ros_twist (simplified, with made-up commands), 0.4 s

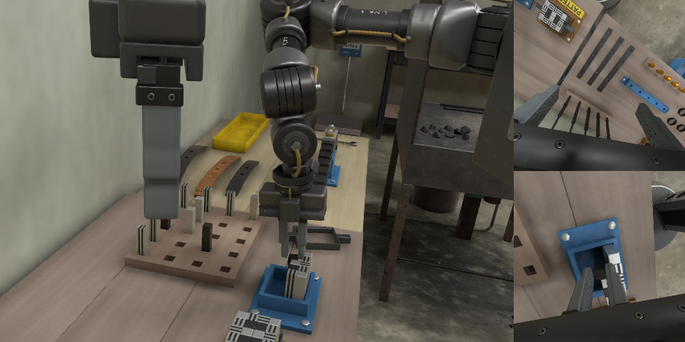R 390 -240 92, -10 4 -99, -92 38 11, 19. L 613 156 406, 0 0 -100, 0 100 0, 110. Base. Camera 608 494 537, -17 -91 -36, -98 16 8

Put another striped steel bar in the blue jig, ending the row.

right_twist: {linear: {x: 0.001, y: 0.000, z: 0.007}, angular: {x: 0.00, y: 0.00, z: 0.00}}
right_gripper: {position: 0.031}
left_twist: {linear: {x: 0.000, y: 0.000, z: 0.000}, angular: {x: 0.00, y: 0.00, z: 0.00}}
left_gripper: {position: 0.110}
cmd_vel: {linear: {x: 0.000, y: 0.000}, angular: {z: 0.000}}
